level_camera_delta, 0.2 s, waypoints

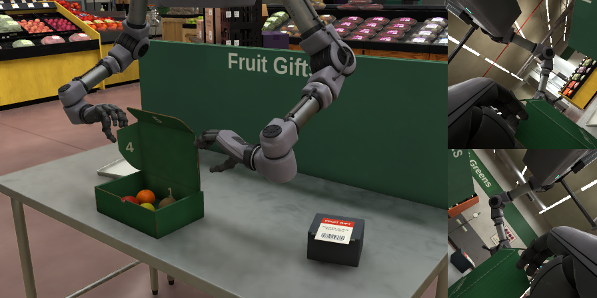R -337 419 1491, 48 56 -67, 56 -79 -25, 50, tips 15 15 124, 23 79 125, 5 80 125, -14 80 122, -35 80 110. L -44 419 1230, -73 56 40, 32 79 -53, 50, tips 15 -15 124, 23 -79 125, 5 -80 125, -14 -80 122, -35 -80 109. Base. Camera 1423, -1 31 95, 100 2 0

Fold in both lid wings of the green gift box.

R511494502485498507504t500498500i500501500m500501500r500501500l500501500 L501494511490503514504t500502500i500499500m500499500r500499500l500499500 B500500500
